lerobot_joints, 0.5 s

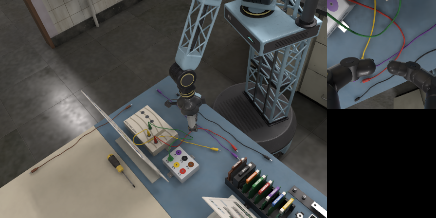R joints -41 41 -11 112 33 31 119, 555 362 111, -7 14 -99, -43 -90 -9, 17, tips 0 -21 158, 30 125 157, 0 19 160, -30 125 157. Torso joints 578. Base. Camera 817 1086 1157, -12 -63 -77, -93 34 -13
{"j1.pos": -41.2, "j2.pos": 40.7, "j3.pos": -11.3, "j4.pos": 112.0, "j5.pos": 32.5, "j6.pos": 31.2, "j7.pos": 119.2, "grip.pos": 11, "thumb_x.pos": 0.0, "thumb_y.pos": -21.1, "thumb_z.pos": 158.0, "index_x.pos": 30.3, "index_y.pos": 124.9, "index_z.pos": 156.8, "middle_x.pos": 0.0, "middle_y.pos": 19.0, "middle_z.pos": 160.0, "ring_x.pos": -30.3, "ring_y.pos": 124.9, "ring_z.pos": 156.8, "t1.pos": 578.3, "forward.pos": 0.0, "left.pos": 0.0, "turn_left.pos": 0.0}

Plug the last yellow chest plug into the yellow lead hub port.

{"j1.pos": -37.7, "j2.pos": 48.2, "j3.pos": -7.4, "j4.pos": 102.8, "j5.pos": 39.2, "j6.pos": 47.3, "j7.pos": 127.1, "grip.pos": 11, "thumb_x.pos": 0.0, "thumb_y.pos": -21.3, "thumb_z.pos": 157.2, "index_x.pos": 30.3, "index_y.pos": 124.3, "index_z.pos": 156.5, "middle_x.pos": 0.0, "middle_y.pos": 18.8, "middle_z.pos": 160.1, "ring_x.pos": -30.3, "ring_y.pos": 124.8, "ring_z.pos": 157.0, "t1.pos": 578.0, "forward.pos": 0.0, "left.pos": 0.0, "turn_left.pos": 0.0}
